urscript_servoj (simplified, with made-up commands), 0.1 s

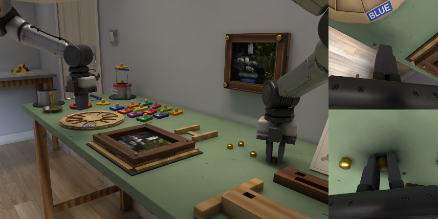R joints 8 58 -48 97 49 -63 33, 335 -405 15, 0 0 -100, 2 -100 0, 17. L joints 46 55 -99 125 42 -71 80, 280 230 99, 0 0 -100, 0 -100 0, 0. Torso joints 510. Base. Camera -458 -497 325, 85 47 -23, 48 -88 0
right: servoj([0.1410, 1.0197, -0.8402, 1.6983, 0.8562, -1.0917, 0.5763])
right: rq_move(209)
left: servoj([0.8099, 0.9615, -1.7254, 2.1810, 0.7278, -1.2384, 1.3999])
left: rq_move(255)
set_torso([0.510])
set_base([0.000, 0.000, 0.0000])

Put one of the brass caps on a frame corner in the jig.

right: servoj([0.1410, 1.0259, -0.8379, 1.7088, 0.8590, -1.0967, 0.5801])
right: rq_move(232)
set_base([0.000, 0.000, -0.0001])
